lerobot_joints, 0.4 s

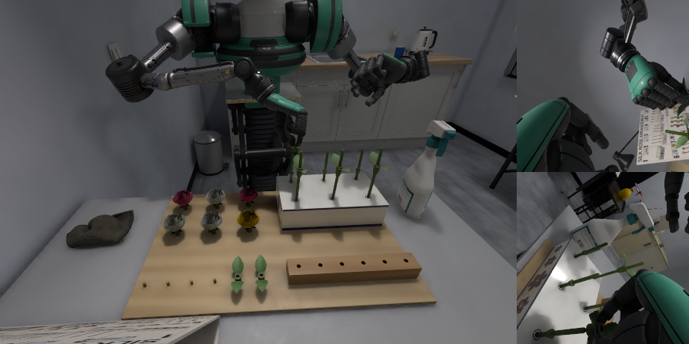R joints 62 40 -76 123 47 -53 -4, 402 40 986, 39 3 -92, 14 99 10, 2, tips 15 34 124, 16 57 126, 6 45 63, -10 42 56, -22 42 51. L joints -12 43 19 124 122 -57 -108, 415 198 1107, 73 -52 -45, 25 81 -53, 10, tips 15 -29 124, 15 -65 125, 6 -43 74, -10 -40 66, -22 -39 59. Torso joints 331. Base. Camera 961 -97 1272, -84 6 -54, 9 100 -3
{"right_j1.pos": 62.0, "right_j2.pos": 40.1, "right_j3.pos": -76.4, "right_j4.pos": 123.1, "right_j5.pos": 47.1, "right_j6.pos": -53.0, "right_j7.pos": -3.9, "right_grip.pos": 3, "right_thumb_x.pos": 15.4, "right_thumb_y.pos": 33.8, "right_thumb_z.pos": 123.9, "right_index_x.pos": 16.0, "right_index_y.pos": 57.0, "right_index_z.pos": 126.1, "right_middle_x.pos": 6.4, "right_middle_y.pos": 45.5, "right_middle_z.pos": 63.0, "right_ring_x.pos": -10.1, "right_ring_y.pos": 42.3, "right_ring_z.pos": 56.3, "right_little_x.pos": -21.8, "right_little_y.pos": 41.6, "right_little_z.pos": 51.2, "left_j1.pos": -11.5, "left_j2.pos": 43.0, "left_j3.pos": 18.6, "left_j4.pos": 123.5, "left_j5.pos": 121.5, "left_j6.pos": -57.2, "left_j7.pos": -107.9, "left_grip.pos": 11, "left_thumb_x.pos": 14.7, "left_thumb_y.pos": -28.8, "left_thumb_z.pos": 123.9, "left_index_x.pos": 14.9, "left_index_y.pos": -65.0, "left_index_z.pos": 125.4, "left_middle_x.pos": 6.5, "left_middle_y.pos": -43.2, "left_middle_z.pos": 73.9, "left_ring_x.pos": -9.8, "left_ring_y.pos": -40.0, "left_ring_z.pos": 65.9, "left_little_x.pos": -21.5, "left_little_y.pos": -39.4, "left_little_z.pos": 59.3, "t1.pos": 330.7, "forward.pos": 0.0, "left.pos": 0.0, "turn_left.pos": 0.0}

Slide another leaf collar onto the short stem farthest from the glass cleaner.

{"right_j1.pos": 60.9, "right_j2.pos": 40.1, "right_j3.pos": -77.0, "right_j4.pos": 122.5, "right_j5.pos": 45.8, "right_j6.pos": -52.1, "right_j7.pos": -3.9, "right_grip.pos": 0, "right_thumb_x.pos": 16.3, "right_thumb_y.pos": 43.1, "right_thumb_z.pos": 121.1, "right_index_x.pos": 17.8, "right_index_y.pos": 45.4, "right_index_z.pos": 122.1, "right_middle_x.pos": 6.4, "right_middle_y.pos": 45.0, "right_middle_z.pos": 63.0, "right_ring_x.pos": -10.2, "right_ring_y.pos": 42.5, "right_ring_z.pos": 56.0, "right_little_x.pos": -21.2, "right_little_y.pos": 41.2, "right_little_z.pos": 51.6, "left_j1.pos": -11.6, "left_j2.pos": 43.0, "left_j3.pos": 18.6, "left_j4.pos": 123.6, "left_j5.pos": 121.5, "left_j6.pos": -57.2, "left_j7.pos": -107.9, "left_grip.pos": 10, "left_thumb_x.pos": 14.7, "left_thumb_y.pos": -29.0, "left_thumb_z.pos": 123.9, "left_index_x.pos": 14.6, "left_index_y.pos": -65.2, "left_index_z.pos": 125.3, "left_middle_x.pos": 6.4, "left_middle_y.pos": -43.3, "left_middle_z.pos": 74.1, "left_ring_x.pos": -9.8, "left_ring_y.pos": -40.0, "left_ring_z.pos": 66.0, "left_little_x.pos": -20.9, "left_little_y.pos": -39.7, "left_little_z.pos": 58.4, "t1.pos": 330.7, "forward.pos": 0.0, "left.pos": 0.0, "turn_left.pos": 0.0}
